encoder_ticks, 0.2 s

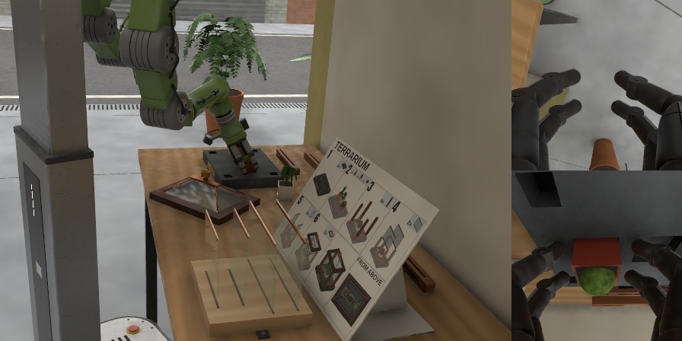R joints -36 -17 30 80 130 94 119, 452 -43 57, 41 -16 -90, 34 94 -1, 66, tips 19 -39 146, 18 43 146, -18 39 146, -18 -39 146. L joints 46 -3 48 69 116 153 -18, 380 507 202, 0 0 -100, -5 100 0, 33, tips 18 25 146, 18 -24 147, -18 -24 147, -18 25 147. Torso joints 834. Base. Camera -525 -1392 672, 56 75 -36, 81 -58 6
1644,1853,2393,2956,3527,3119,3400,66,19,-39,146,18,43,146,-18,39,146,-18,-39,146,2571,2019,2595,2835,3363,3791,1847,33,18,25,146,18,-24,147,-18,-24,147,-18,25,147,834,0,0,2048

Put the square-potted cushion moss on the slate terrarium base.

1643,1849,2401,2962,3522,3132,3391,70,19,-39,146,18,46,146,-18,39,146,-18,-39,146,2571,2018,2596,2835,3363,3792,1847,34,18,26,147,18,-25,147,-18,-25,147,-18,25,147,834,0,0,2048
